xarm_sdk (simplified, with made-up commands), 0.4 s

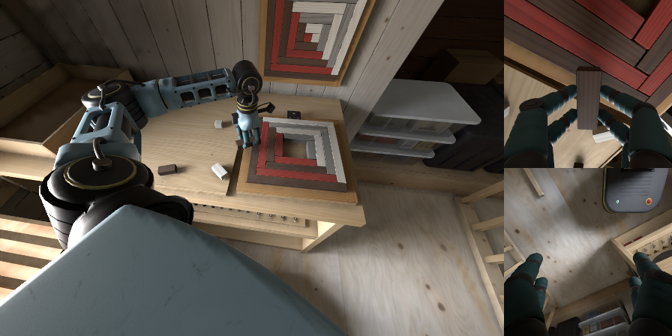R 310 -350 210, 0 0 -100, 0 100 0, 112, tips 19 -66 131, 19 66 131, -19 66 131, -19 -66 131. L 450 330 89, -1 0 -100, -50 -86 0, 24, tips 18 21 130, 19 -20 131, -19 -20 131, -19 20 131. Base. Head 38 55. Camera 112 47 552, 45 35 -82, 61 -79 0
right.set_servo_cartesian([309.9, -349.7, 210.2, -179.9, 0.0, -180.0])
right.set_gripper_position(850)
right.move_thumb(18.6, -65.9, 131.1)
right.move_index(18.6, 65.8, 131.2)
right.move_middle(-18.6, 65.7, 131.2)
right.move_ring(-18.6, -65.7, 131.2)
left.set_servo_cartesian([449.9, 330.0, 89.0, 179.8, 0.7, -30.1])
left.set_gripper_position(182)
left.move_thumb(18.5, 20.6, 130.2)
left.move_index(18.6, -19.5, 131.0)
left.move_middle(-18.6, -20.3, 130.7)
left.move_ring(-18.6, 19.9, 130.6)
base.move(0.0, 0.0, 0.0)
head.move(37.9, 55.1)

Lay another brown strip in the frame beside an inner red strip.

right.set_servo_cartesian([309.7, -349.6, 210.3, -179.9, 0.1, -180.0])
right.move_thumb(18.6, -65.8, 131.2)
right.move_index(18.6, 65.7, 131.2)
left.set_servo_cartesian([520.8, 234.1, 82.6, 180.1, -0.1, -49.2])
left.set_gripper_position(70)
left.move_thumb(18.5, 9.0, 126.3)
left.move_index(18.6, -0.7, 123.3)
left.move_middle(-18.6, -1.6, 123.8)
left.move_ring(-18.6, 0.9, 123.1)
base.move(0.1, -0.1, 0.0)
head.move(37.8, 55.0)
